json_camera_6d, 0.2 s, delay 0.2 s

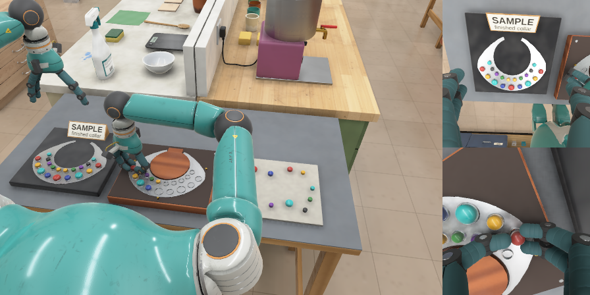R -262 67 999, -1 74 67, -85 -36 39, 9, tips 0 -14 129, 12 12 131, -12 12 131. L -457 -140 934, 0 74 67, 99 11 -11, 126, tips 0 75 145, 12 -74 147, -12 -74 147. Base. Camera 757, 0 -74 -67
{"right": {"position": [-0.262, 0.067, 0.999], "rotation": [-0.526, 0.568, -0.633, -0.850, -0.358, 0.385], "gripper": 0.009, "thumb": [0.000, -0.014, 0.129], "index": [0.012, 0.012, 0.131], "middle": [-0.012, 0.012, 0.131]}, "left": {"position": [-0.457, -0.140, 0.934], "rotation": [0.153, -0.664, 0.732, 0.988, 0.106, -0.110], "gripper": 0.126, "thumb": [0.000, 0.075, 0.145], "index": [0.012, -0.074, 0.147], "middle": [-0.012, -0.074, 0.147]}, "base": [0.000, 0.000, 0.000]}

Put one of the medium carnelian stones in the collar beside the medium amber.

{"right": {"position": [-0.262, 0.067, 0.999], "rotation": [-0.526, 0.568, -0.633, -0.850, -0.358, 0.386], "gripper": 0.011, "thumb": [0.000, -0.016, 0.129], "index": [0.012, 0.013, 0.131], "middle": [-0.012, 0.014, 0.131]}, "left": {"position": [-0.456, -0.140, 0.934], "rotation": [0.153, -0.664, 0.732, 0.988, 0.106, -0.110], "gripper": 0.126, "thumb": [0.000, 0.075, 0.145], "index": [0.012, -0.074, 0.147], "middle": [-0.012, -0.074, 0.147]}, "base": [0.000, 0.000, 0.000]}
